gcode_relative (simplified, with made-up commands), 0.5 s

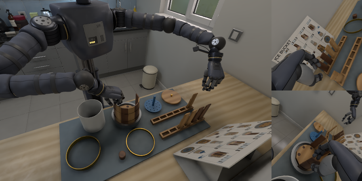R 432 -132 1041, 1 4 -100, 32 95 4, 18, tips 15 31 125, 24 63 126, 6 63 126, -10 41 64, -22 40 57. L 718 265 1101, 0 0 -100, -64 77 0, 18, tips 15 -30 125, 24 -64 126, 6 -63 125, -10 -40 66, -21 -39 59. Base. Camera 802 -388 1530, -50 55 -67, 72 70 5

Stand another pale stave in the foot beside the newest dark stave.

T1 G91 G1 X48.8 Y36.8 Z30.2 A0.4 B3.6 C-17.4 S17.8
T1 M100 (ring) 0.1 -0.7 2.4
T1 M100 (little) 0.6 -0.7 1.5
T2 G91 G1 X0.0 Y0.0 Z0.0 A0.0 B0.0 C0.0 S18.4
